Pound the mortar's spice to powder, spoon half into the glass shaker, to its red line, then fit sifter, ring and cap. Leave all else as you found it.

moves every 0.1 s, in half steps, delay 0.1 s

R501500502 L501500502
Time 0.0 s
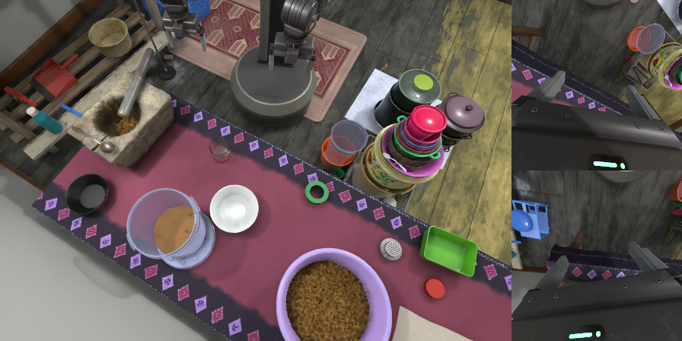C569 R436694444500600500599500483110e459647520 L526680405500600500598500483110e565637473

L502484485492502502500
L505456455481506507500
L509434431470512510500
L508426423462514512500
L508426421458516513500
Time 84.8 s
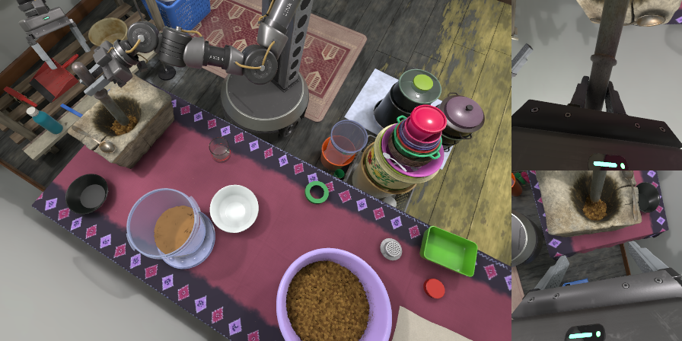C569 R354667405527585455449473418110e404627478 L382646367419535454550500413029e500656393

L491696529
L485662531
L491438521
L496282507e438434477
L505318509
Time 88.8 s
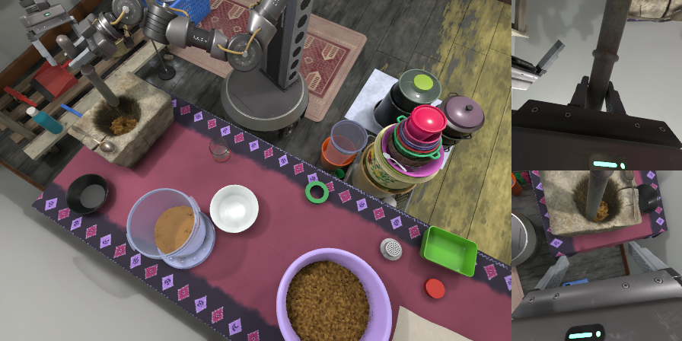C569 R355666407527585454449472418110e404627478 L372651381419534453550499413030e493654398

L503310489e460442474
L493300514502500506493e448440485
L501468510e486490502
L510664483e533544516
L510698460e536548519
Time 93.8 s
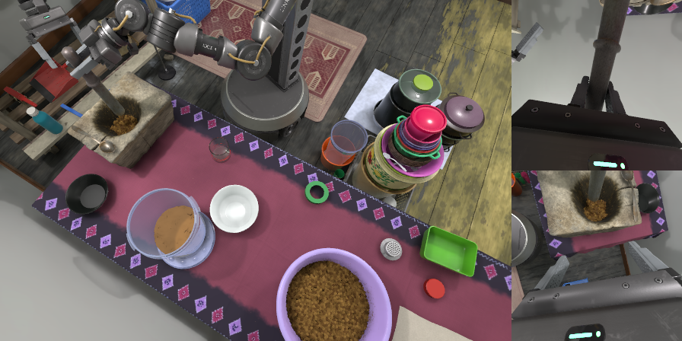C569 R355667405527585455449473418110e404627478 L379640371419535453550500413029e496652393

hold
L558494509
L594516512
L559602505
L481690499
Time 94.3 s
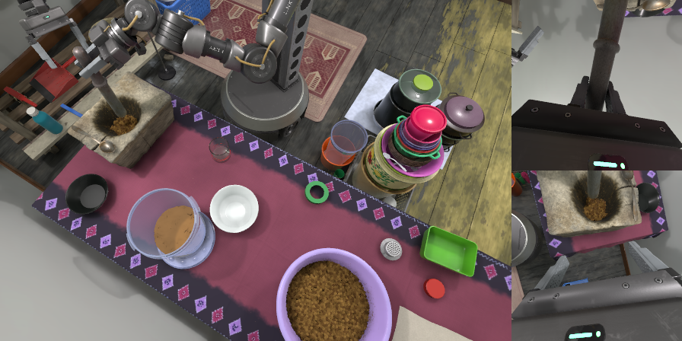C569 R354667405527585455449473418110e404627478 L387642372419535453550500413029e503657392

L444648499
L460444506e449470501
L495314512e440442483
L510326514e453452486
L506484513
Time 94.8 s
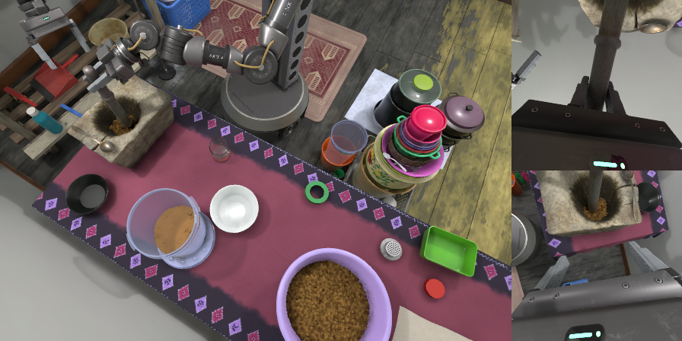C569 R354668405527585455449473418110e404627478 L381649371419535453550500413029e501656393

L479666506
L470712504
L492544525
L517354557e467470494
L528324565e466466490
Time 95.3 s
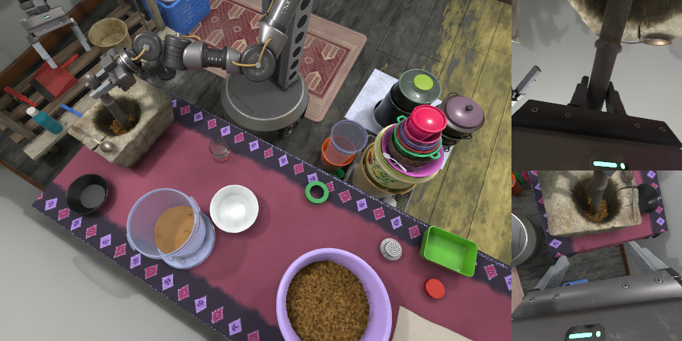C569 R355667405527585455449473418110e404627478 L379664373419534453550498413030e501659396

L527398555e480480495
L509578510e519516501
L483700453e531536515
L480634439e511520511
L486414471e466466490
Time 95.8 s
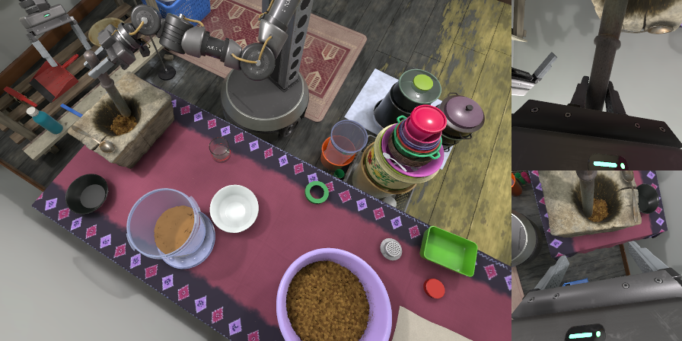C569 R355666406527585455449472418110e404627478 L380659379419534453550499413030e501658395

L493312506e447446487
L494342516e451456496
L498530507e496504509
L490698478501500502492e523544525
L484672477e509534525
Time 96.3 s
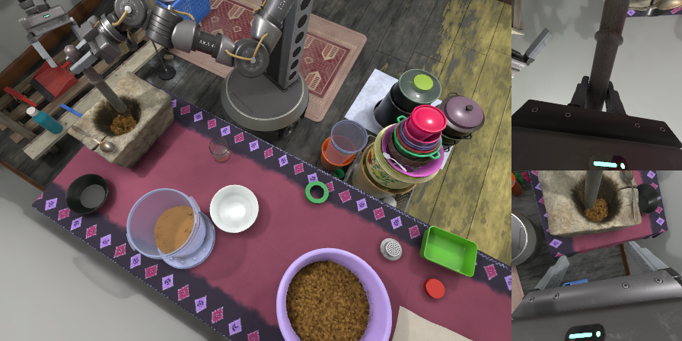C569 R355666406527585455449472418110e404626478 L377644376418534454550500413029e496652394

L472450512e456472508
L463328555e422438504
L458338561e425442512
L492508531e483498513
L531682477e550556509
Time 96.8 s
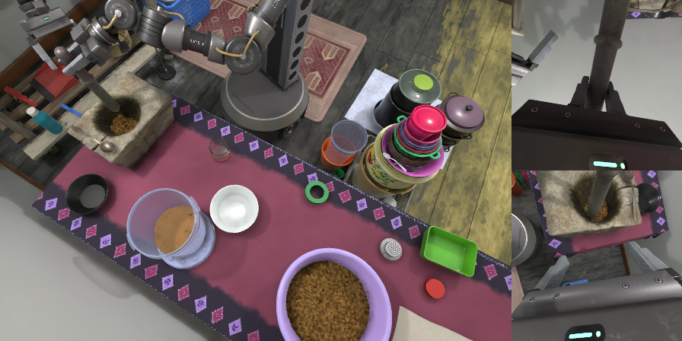C569 R355667405527585455449473418110e404627478 L369642378419535453550500413029e489649397

L551662445e565554495
L530452459e515488477
L504314493506500500492e463444479
L490330509e456448489
L505512503e499502504
